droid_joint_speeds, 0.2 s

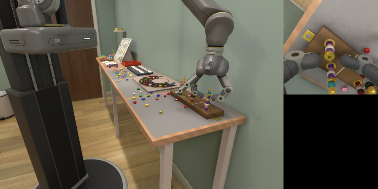R joints -49 63 -33 85 -122 -54 17, 604 286 877, -2 1 -100, -100 5 2, 29, tips 0 -28 158, 30 121 161, 0 25 160, -30 123 158. Torso joints 877. Base. Camera 693 -368 1138, -49 79 -36, 86 51 -3

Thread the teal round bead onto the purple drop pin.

[0.00, -0.11, -0.05, -0.02, 0.03, -0.24, 0.31, 0.81, 0.000, 0.000, 0.000, 0.000, 0.010, -0.005, 0.000, 0.000, 0.000, 0.000, 0.000, 0.000, 0.000, 0.000, 0.000, 0.00]
